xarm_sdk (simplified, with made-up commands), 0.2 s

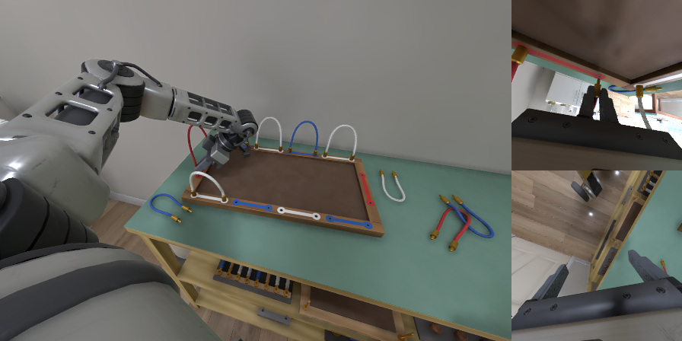R 300 -290 1054, 0 0 -100, 56 83 0, 110. L 382 465 905, -47 55 -69, -76 -65 0, 11. Base. Head 35 41. Camera 108 49 1299, 61 44 -66, 58 -81 0
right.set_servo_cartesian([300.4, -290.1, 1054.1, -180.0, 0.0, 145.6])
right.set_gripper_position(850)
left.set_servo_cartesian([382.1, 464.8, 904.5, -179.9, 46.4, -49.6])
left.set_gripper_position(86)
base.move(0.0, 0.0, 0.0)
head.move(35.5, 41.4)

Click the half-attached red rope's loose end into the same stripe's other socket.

left.set_servo_cartesian([382.1, 464.8, 895.5, -179.9, 46.4, -49.6])
left.set_gripper_position(1)
